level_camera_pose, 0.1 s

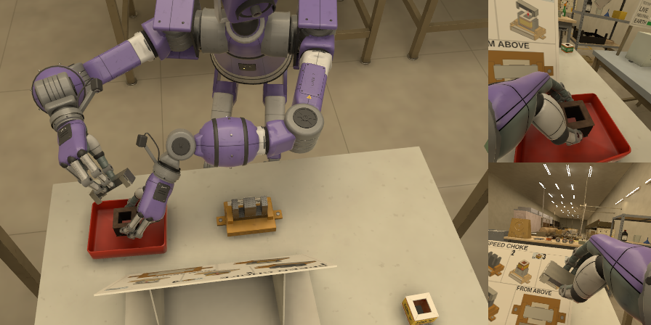R -271 794 545, 56 70 -44, -4 -51 -86, 23, tips 15 27 124, 24 65 126, 6 65 125, -10 43 55. L -276 998 577, -67 74 -7, -10 0 99, 47, tips 14 -16 125, 23 -77 125, 6 -77 125, -10 -42 56. Base. Camera 1056, 0 80 60, 100 0 0
R432698386556570456496449414023t500500500i500500500m500500500r500500500 L431749394433574493490500599047t500500500i500500500m500500500r500500500 B500500500

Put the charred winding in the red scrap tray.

R432698387556570456496449414008t503521494i499490497m500491497 L431753394433574493490500599032t503477496i499511498m500511497
